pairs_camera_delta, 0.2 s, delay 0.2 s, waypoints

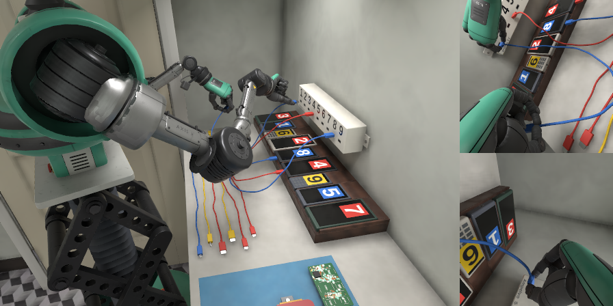R 204 -178 1032, 85 35 39, -17 -51 84, 4, tips 15 34 124, 15 60 126, 7 44 65, -10 42 58, -22 41 52. L -21 -158 1154, 13 69 71, -95 -11 29, 0, tips 17 -38 106, 22 -52 109, 7 -45 63, -10 -43 56, -22 -42 52. Base. Camera 1418, -6 -85 -52

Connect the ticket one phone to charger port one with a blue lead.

R: position x=+7 y=-2 z=-3 rotation rx=+0.2 ry=-1.7 rz=+0.4 grip=-4 thumb thumb_x=+1 thumb_y=+6 thumb_z=-2 index index_x=+1 index_y=-7 index_z=-2 middle middle_x=+0 middle_y=+0 middle_z=+0 ring ring_x=+0 ring_y=+0 ring_z=+0 little little_x=+1 little_y=+0 little_z=+1 | L: position x=+0 y=+0 z=+0 rotation rx=-0.3 ry=-0.3 rz=-0.2 grip=+1 thumb thumb_x=+1 thumb_y=-8 thumb_z=-4 index index_x=-1 index_y=+7 index_z=-5 middle middle_x=+0 middle_y=+0 middle_z=+0 ring ring_x=+0 ring_y=+0 ring_z=+0 little little_x=+1 little_y=+1 little_z=+1 | base forward=+0 left=+0 turn_left=+0.0
